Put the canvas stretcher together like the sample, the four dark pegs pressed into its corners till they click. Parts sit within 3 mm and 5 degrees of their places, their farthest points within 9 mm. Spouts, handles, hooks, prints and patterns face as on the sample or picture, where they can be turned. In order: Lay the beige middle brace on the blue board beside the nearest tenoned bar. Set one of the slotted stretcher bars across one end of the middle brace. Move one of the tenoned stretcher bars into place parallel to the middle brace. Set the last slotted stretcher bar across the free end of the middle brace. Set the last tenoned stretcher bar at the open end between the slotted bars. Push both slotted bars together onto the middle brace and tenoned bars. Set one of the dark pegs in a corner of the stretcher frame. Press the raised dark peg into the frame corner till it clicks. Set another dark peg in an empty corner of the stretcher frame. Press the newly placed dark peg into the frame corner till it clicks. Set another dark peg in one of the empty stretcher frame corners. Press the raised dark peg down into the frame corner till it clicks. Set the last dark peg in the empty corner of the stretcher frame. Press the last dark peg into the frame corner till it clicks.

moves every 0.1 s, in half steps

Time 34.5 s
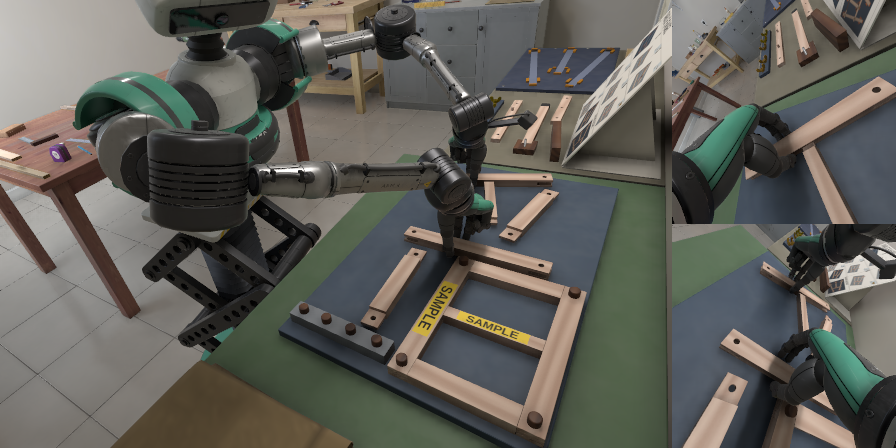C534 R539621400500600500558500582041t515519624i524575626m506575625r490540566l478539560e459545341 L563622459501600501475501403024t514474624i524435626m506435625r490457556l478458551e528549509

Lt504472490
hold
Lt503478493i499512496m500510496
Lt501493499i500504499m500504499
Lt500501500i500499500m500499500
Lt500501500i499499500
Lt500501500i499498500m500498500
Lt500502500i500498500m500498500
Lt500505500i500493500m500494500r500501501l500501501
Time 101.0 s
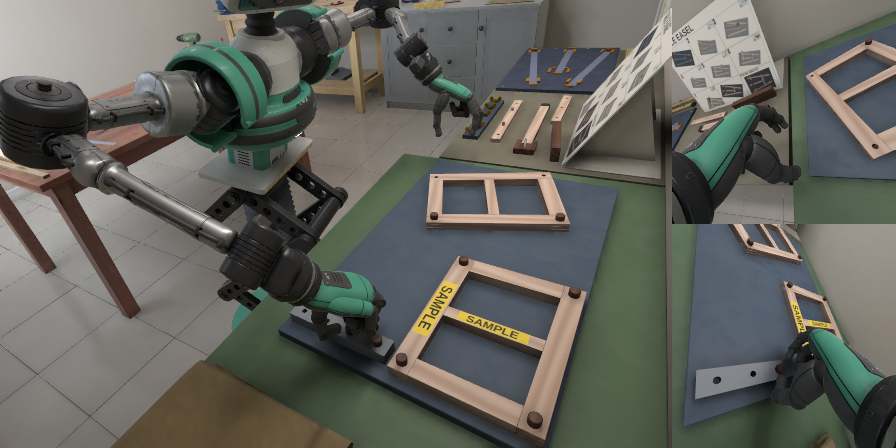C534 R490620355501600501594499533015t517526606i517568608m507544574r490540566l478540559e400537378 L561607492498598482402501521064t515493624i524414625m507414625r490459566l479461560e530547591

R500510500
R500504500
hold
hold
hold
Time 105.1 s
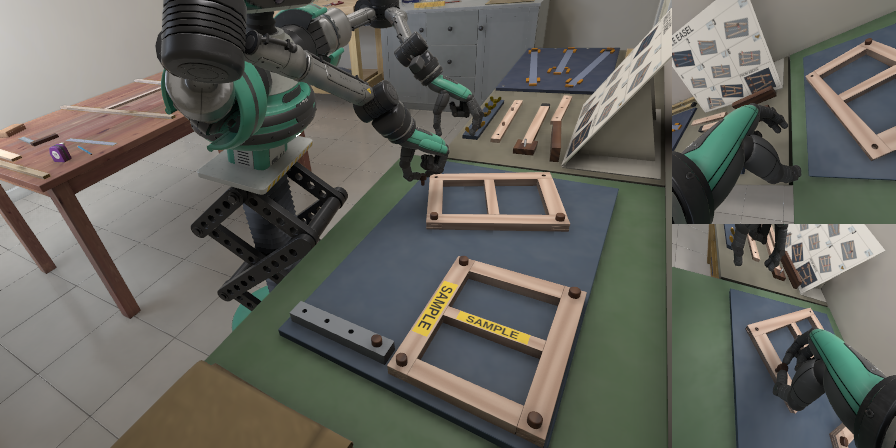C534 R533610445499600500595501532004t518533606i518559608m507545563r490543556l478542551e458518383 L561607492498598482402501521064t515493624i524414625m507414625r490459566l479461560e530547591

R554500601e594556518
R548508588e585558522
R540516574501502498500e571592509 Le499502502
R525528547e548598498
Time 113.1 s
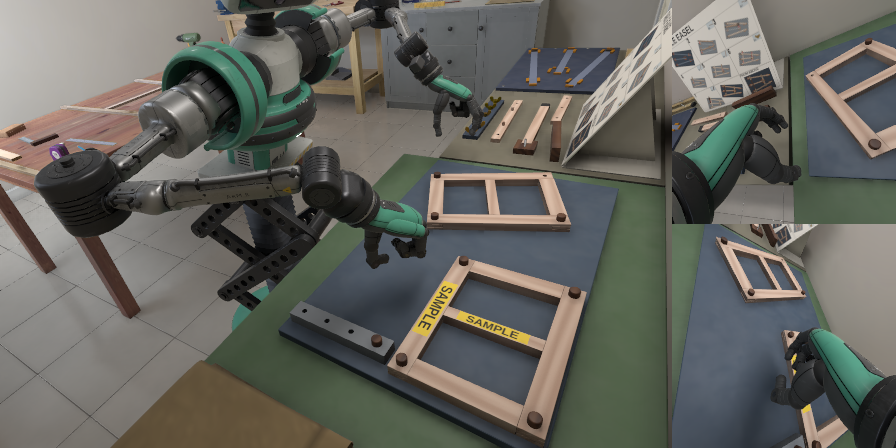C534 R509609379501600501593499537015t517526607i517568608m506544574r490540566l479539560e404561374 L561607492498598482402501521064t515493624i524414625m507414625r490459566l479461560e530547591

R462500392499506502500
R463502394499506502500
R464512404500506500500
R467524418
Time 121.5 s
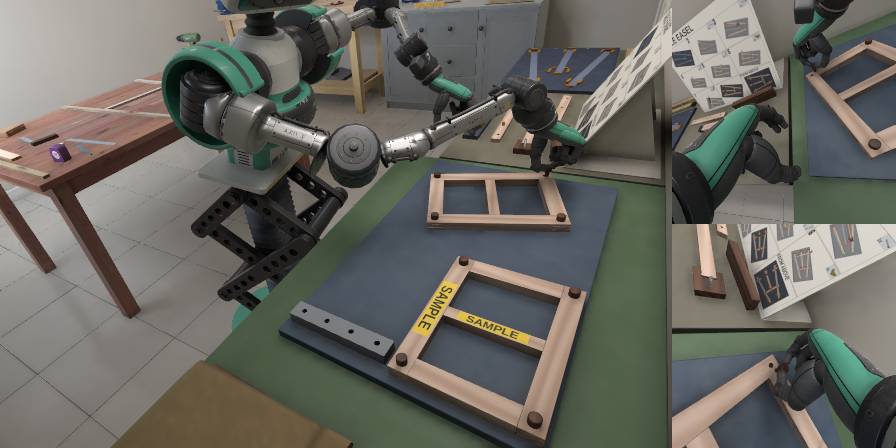C534 R599616449500600500595501531004t518533607i518558608m506545563r490543556l478542550e497581418 L561607492498598482402501521064t515493624i524414625m507414625r490459566l479461560e530547591

R501494503
R500486507
R500488512
R503498515
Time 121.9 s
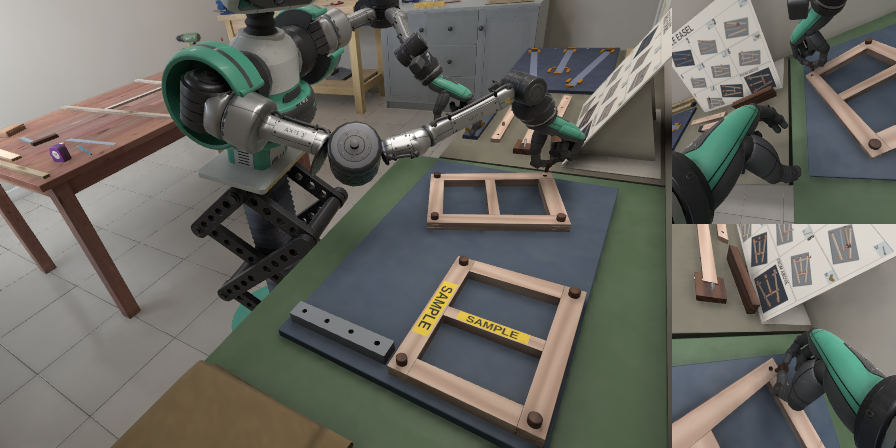C534 R600614451500600500595500531004t518533607i518558608m506545563r490543556l478542550e497580419 L561607492498598482402501521064t515493624i524414625m507414625r490459566l479461560e530547591

R502508513
R501506505
hold
hold
hold
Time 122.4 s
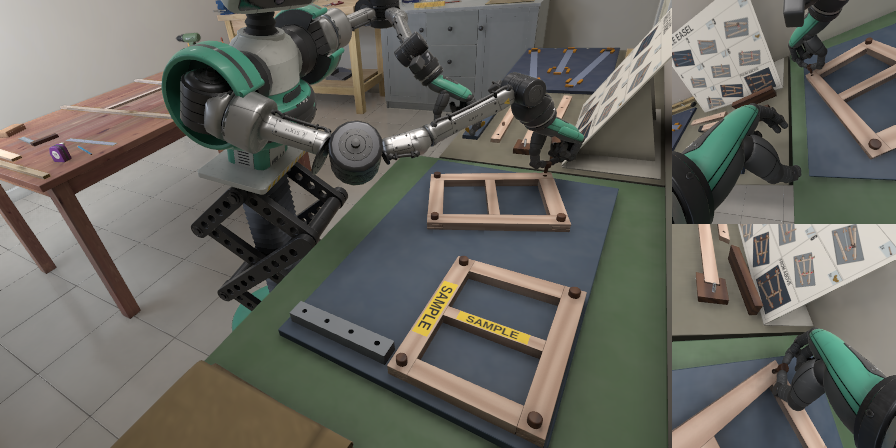C534 R600615452500600500595500531004t518533607i518558608m506545563r490543556l478542550e497580420 L561607492498598482402501521064t515493624i524414625m507414625r490459566l479461560e530547591

R499502502
R500506500
R498508499
R498508499
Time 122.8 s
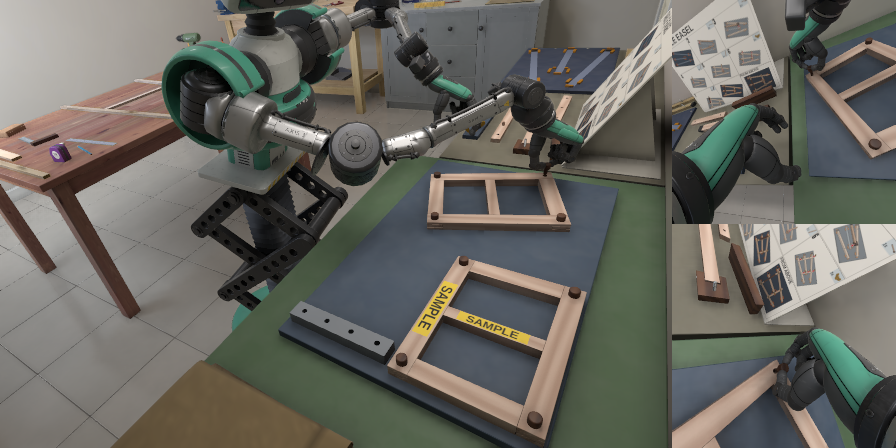C534 R600617452499600500595501531004t518533607i518558608m506545563r490543556l478542550e497581420 L561607492498598482402501521064t515493624i524414625m507414625r490459566l479461560e530547591

R500508500
R500508500
hold
hold
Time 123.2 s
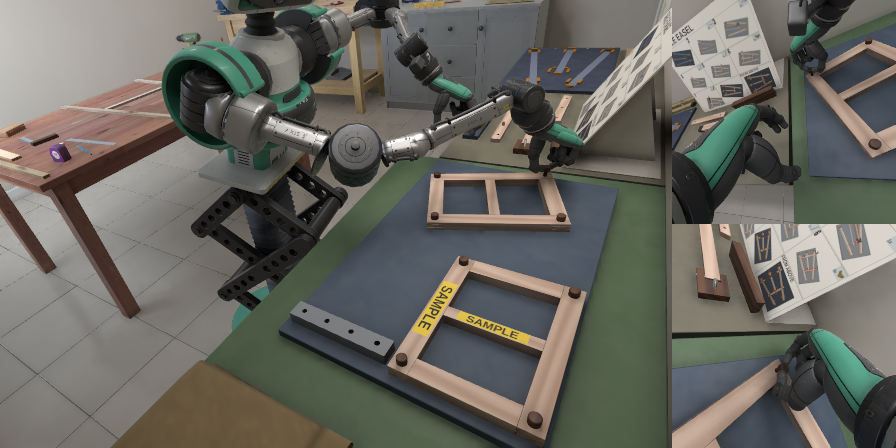C534 R600618452500600500595500531004t518533607i518558608m506545563r490543556l478542550e497582420 L561607492498598482402501521064t515493624i524414625m507414625r490459566l479461560e530547591

hold
R499504502t500511494i503486491m500500501r500500501l500500501
R498510503t501519489i505480486
R498514503t501522486i505478483
R497520501t502523486i506477483
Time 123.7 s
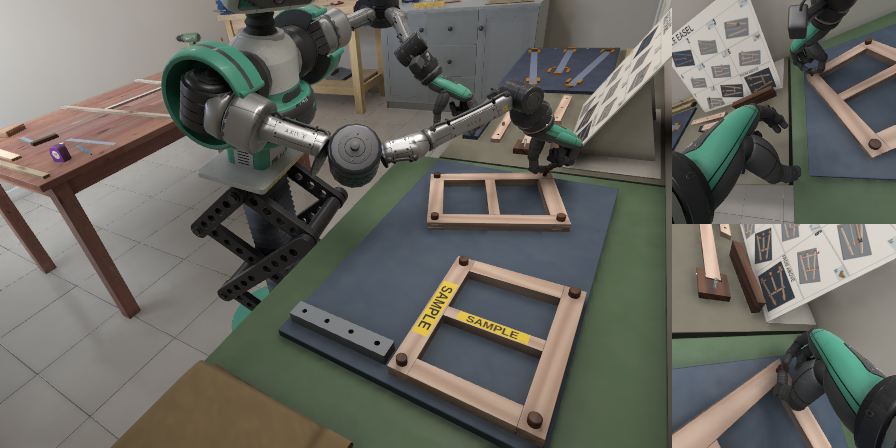C534 R600619453500600500595500531004t517533607i518558608m506545564r490543557l478542551e497582420 L561607492498598482402502521064t515493624i524414625m507414625r490459566l479461560e530547591

R497524501m500500499r499500499
R497524501
R498522499
hold
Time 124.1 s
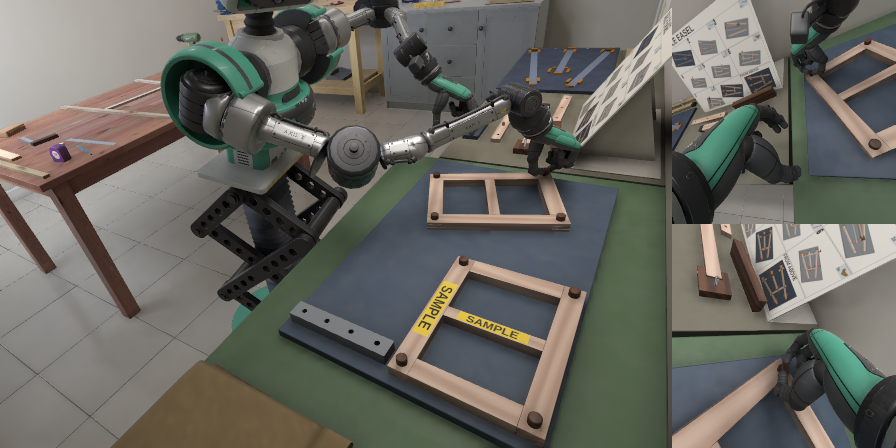C534 R600620453501600500595499531004t517533607i518558608m506545563r489543556l478542551e497583420 L561607492498598482402502521064t515493624i524414625m507414625r490459566l479461560e530547591

hold
R500510500t502512494i503487493
R500502500t500501500i500499500
R499500502t500499500i500501500
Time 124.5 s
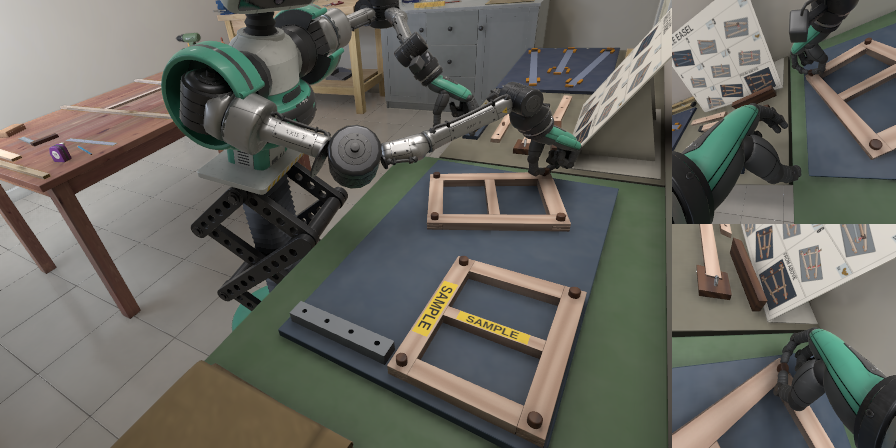C534 R600620453500600500595500531004t517533607i521559609m506545563r489543556l478542551e497583420 L561607492498598482402501521064t515493624i524414625m507414625r490459566l479461560e530547591

R499496502t500498500i497502500
R498486499t500497500i499502500
R497474498t500496500i499503500
R481476493501500498500t500494500i498507499m500499504r500498503l501498502
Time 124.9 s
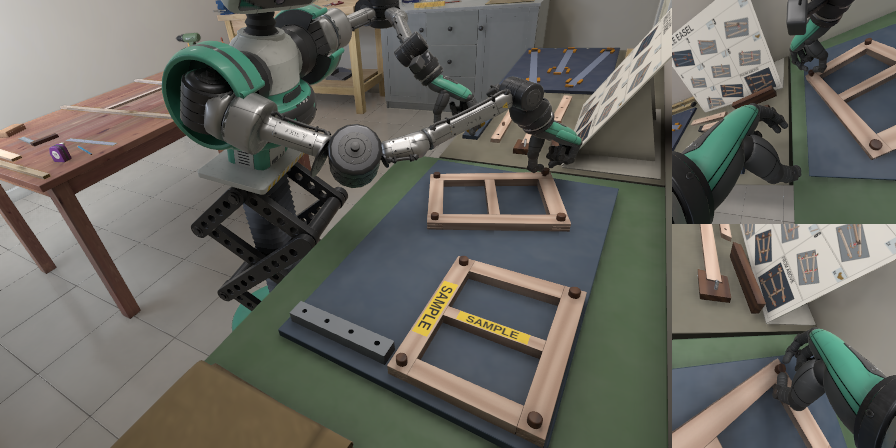C534 R599616453500600500595500531009t517529607i518562609m506545563r489543556l478542551e497582420 L561607492498598482402501521064t515493624i524414625m507414625r490459566l479461560e530547591

R466488487t500497500m500498507r501497504l500499503
R470502487m500499509r501498506l501498505
R487508495i500501500
R497514501m500501504l500500502
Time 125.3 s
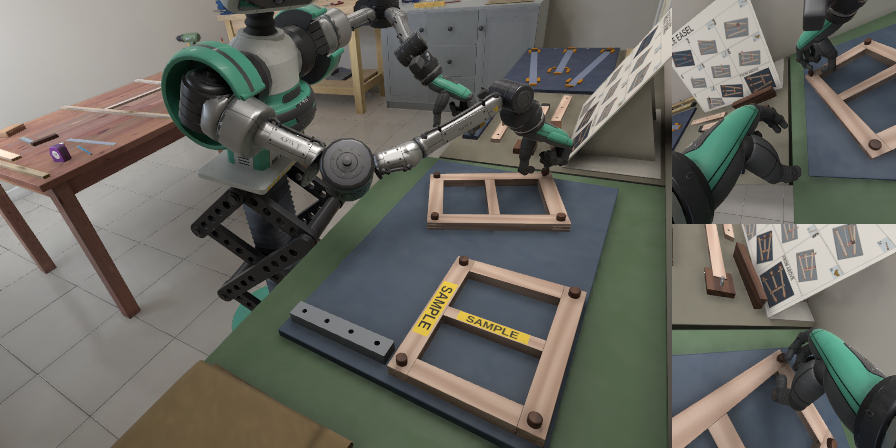C534 R595617451501600500595499530014t517527607i517567608m506543572r490540562l478539556e493586415 L561607492498598482402501521064t515493624i524414625m507414625r490459566l479461560e530547591

R499518502m500500502r500500502l500500502
R497522501m500500502r500500502
R497528498
R495536497499500502500r500500502l501500502
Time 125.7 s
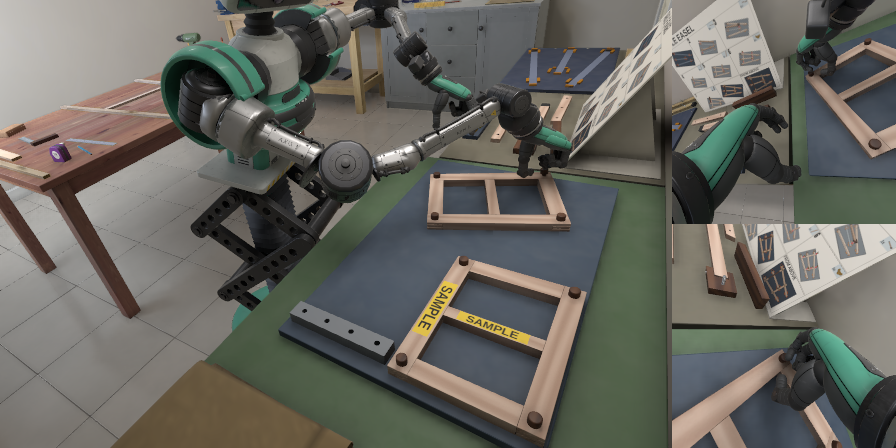C534 R595618451502600501595498531013t517527607i518566605m506543574r490540564l478540558e493587415 L561607493498598482402502521064t515493624i524414625m507414625r490459566l479461560e530547591

R496542495i499502504
R497546494
R495550492i499503506
R494550494i499504507
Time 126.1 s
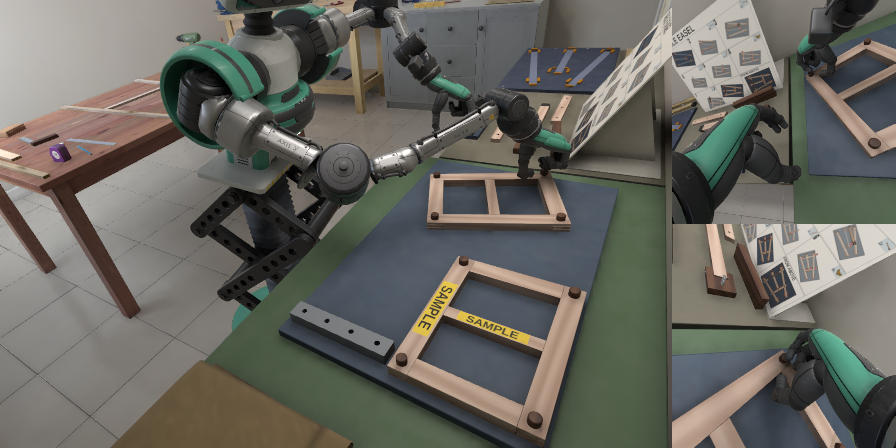C534 R595619451505600502595495531012t517527607i518565603m506543574r490540565l479540559e492588415 L560607493498598482402502521064t515493624i524414625m507414625r490459566l479461560e530547591

Ri498504508
Ri498505509
Ri498505510
R492550493i498506510
R494554494i498507510
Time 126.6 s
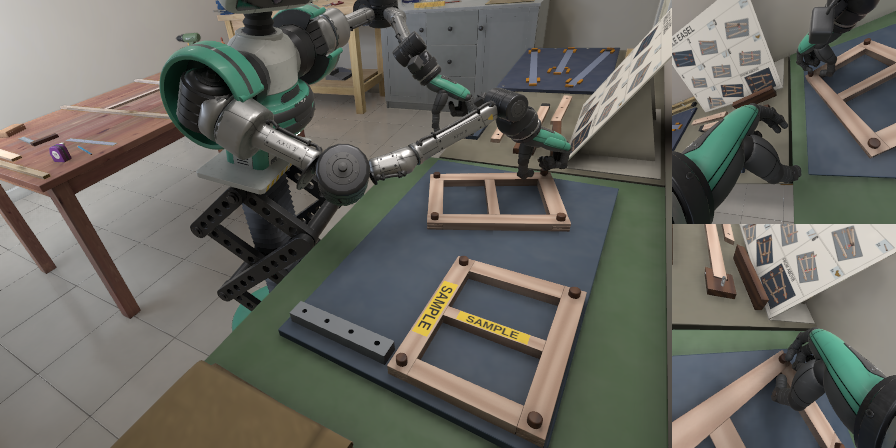C534 R595619451505600502595494531012t517527607i518565605m506543574r490540565l479540559e492588414 L560607493498598482402502521064t515493624i524414625m507414625r490459566l479461560e530547591

R494560494496500511500
hold
R493556496i498507509
hold
Ri498508509
R493552496
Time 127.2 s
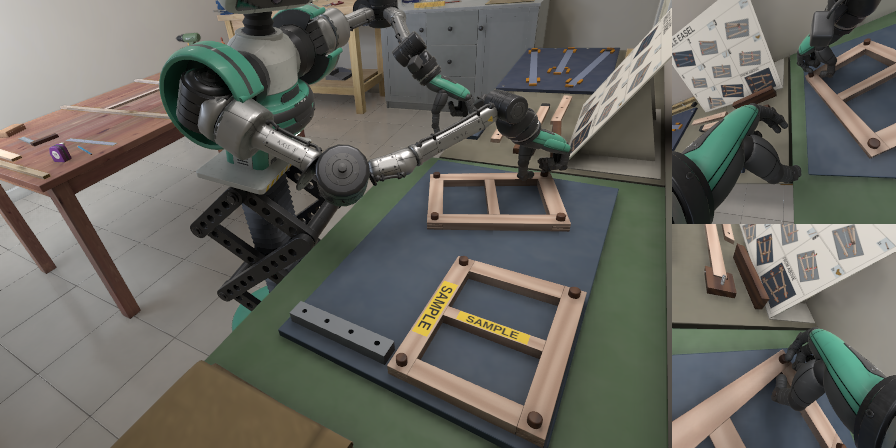C534 R595620451506600502595494531012t517527607i518565605m506543574r490540566l479540559e491589414 L560606493498598482402502521064t515493624i524414625m507414625r490459566l479461560e530547591

R495538497
R495516497e504492498
R495480497496500507500i498508508e506482490
R491442499498500503500
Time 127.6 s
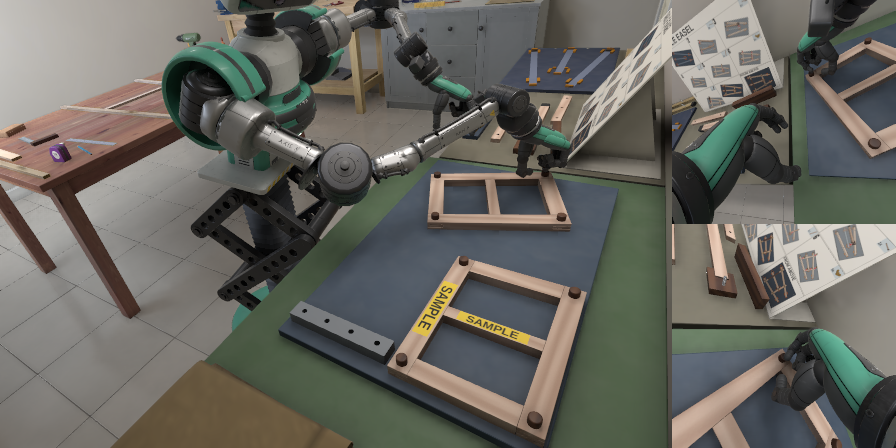C534 R594617451503600501595497531015t517527607i516571613m506543574r490540566l479540559e492587413 L561607493498598482402501521064t515493624i524414625m507414625r490459566l479461560e530547591

R475410499501500498500
R452398502i501496496
R431410499501500498500i501494495
R426428500501500498500i501495495
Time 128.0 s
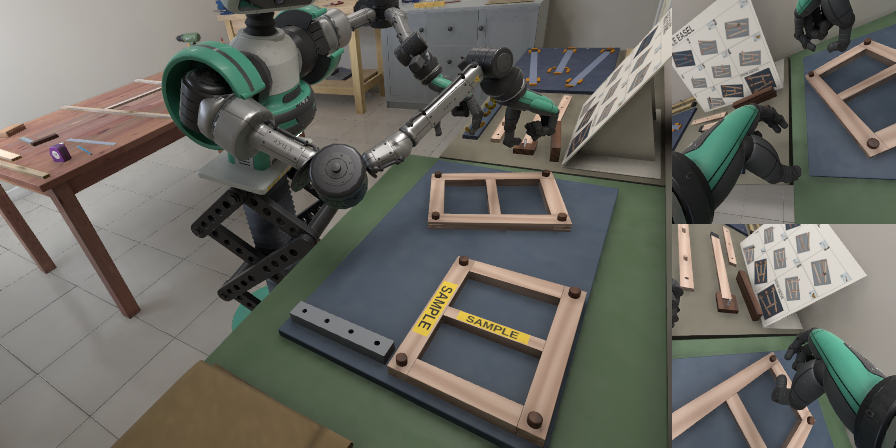C534 R583597451505600502595495531014t517527607i517568610m506543574r490540566l479540559e490584407 L561606493498598482402502521064t515493624i524414625m507414625r490459566l479461560e530547591

R437452500501498498500
R456470500
R477486500
hold
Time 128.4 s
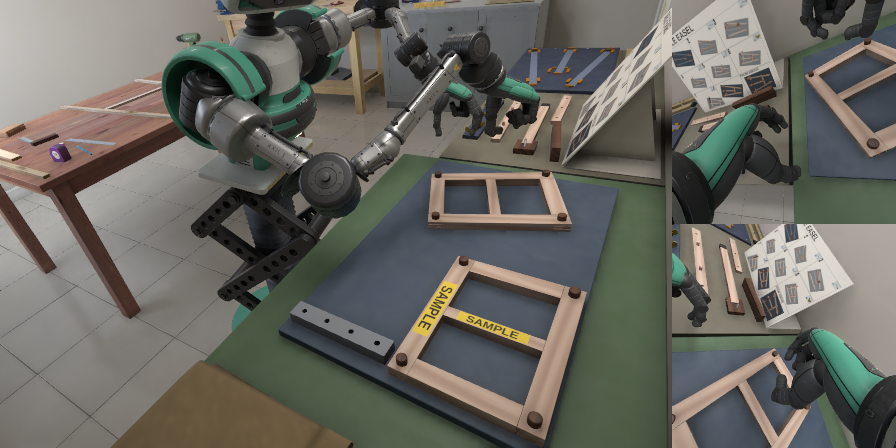C534 R576592451506600502595494531014t517527607i517567608m506543574r490540566l479540559e486585402 L561607492498598482402501521064t515493624i524414625m507414625r490459566l479461560e530547591

R500500500
R501500498500500500500
hold
hold
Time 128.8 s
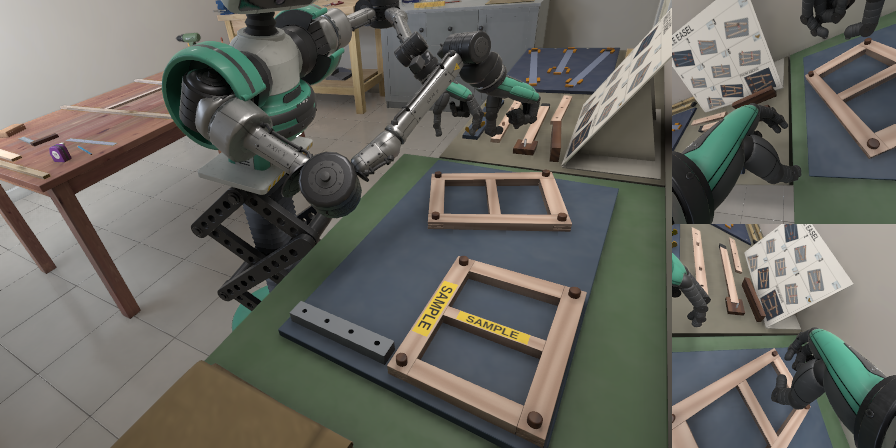C534 R576592450506600502595494531014t517527607i517567608m506543574r490540566l479540559e486585402 L561607492498598482402501521064t515493624i524414625m507414625r490459566l479461560e530547591

hold
hold
hold
hold
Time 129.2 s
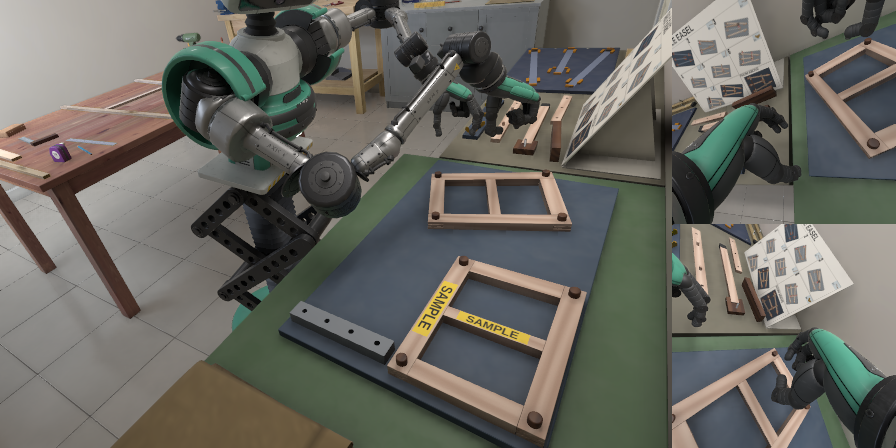C534 R576592450506600502595494531014t517527607i517567608m506543574r490540566l479540559e486585402 L561607492498598482402501521064t515493624i524414625m507414625r490459566l479461560e530547591

done
